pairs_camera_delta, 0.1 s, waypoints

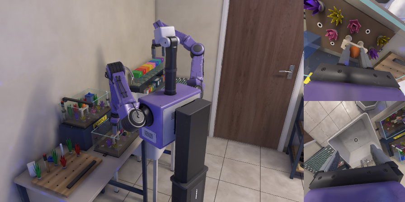R 52 -337 1693, 1 91 41, -72 29 -63, 94. L -253 210 1581, -9 90 43, -15 41 -90, 29. Base. Camera 929, -1 -91 -41

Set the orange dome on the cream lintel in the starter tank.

R: position x=+0 y=+0 z=+0 | L: position x=+0 y=+3 z=+1 rotation rx=-0.2 ry=+0.1 rz=+0.1 grip=-4 | base forward=+0 left=+0 turn_left=+0.0
